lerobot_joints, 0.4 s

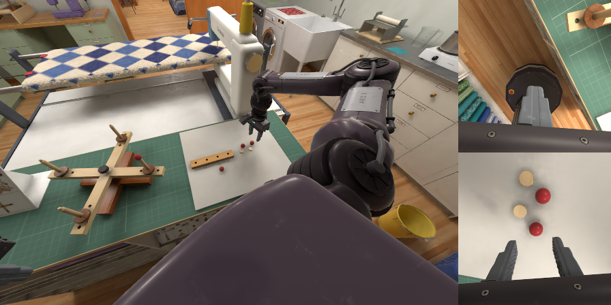R joints 107 83 -127 91 -69 1 14, 396 -510 74, 0 0 -100, 99 -11 0, 46. L joints 140 60 -128 126 -82 22 0, 384 264 263, 0 0 -100, 50 -86 0, 0. Torso joints 775. Base. Head -44 54. Camera 107 -52 656, 42 -41 -81, -69 -72 0
{"right_j1.pos": 106.9, "right_j2.pos": 82.7, "right_j3.pos": -127.4, "right_j4.pos": 91.1, "right_j5.pos": -69.1, "right_j6.pos": 1.4, "right_j7.pos": 14.1, "right_grip.pos": 42, "left_j1.pos": 139.9, "left_j2.pos": 60.2, "left_j3.pos": -128.4, "left_j4.pos": 126.5, "left_j5.pos": -81.8, "left_j6.pos": 21.8, "left_j7.pos": 0.1, "left_grip.pos": 0, "t1.pos": 774.8, "forward.pos": 0.0, "left.pos": 0.0, "turn_left.pos": 0.0, "pan.pos": -43.8, "tilt.pos": 54.1}

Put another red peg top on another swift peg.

{"right_j1.pos": 106.9, "right_j2.pos": 82.6, "right_j3.pos": -127.3, "right_j4.pos": 91.5, "right_j5.pos": -69.3, "right_j6.pos": 1.3, "right_j7.pos": 14.6, "right_grip.pos": 42, "left_j1.pos": 139.9, "left_j2.pos": 60.2, "left_j3.pos": -128.4, "left_j4.pos": 126.5, "left_j5.pos": -81.8, "left_j6.pos": 21.8, "left_j7.pos": 0.1, "left_grip.pos": 0, "t1.pos": 774.7, "forward.pos": 0.0, "left.pos": 0.0, "turn_left.pos": 0.0, "pan.pos": -43.7, "tilt.pos": 54.1}
